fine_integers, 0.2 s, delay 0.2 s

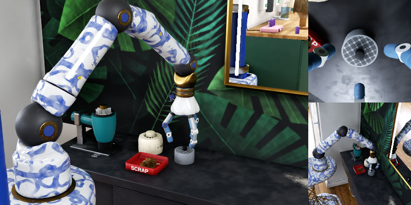R 522 -216 929, 0 -1 -100, 30 -95 1, 77, tips 0 -47 147, 41 23 147, -41 23 147. Base. Camera -781 -666 1481, 88 38 -30, 39 -92 0
52168,-21635,92880,30939,4719,5,7749,0,-4671,14665,4054,2338,14662,-4061,2310,14657,0,0,0

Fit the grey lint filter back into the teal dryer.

52254,-21643,90419,30946,4713,0,7786,0,-4692,14666,4079,2362,14665,-4096,2321,14660,12,6,2
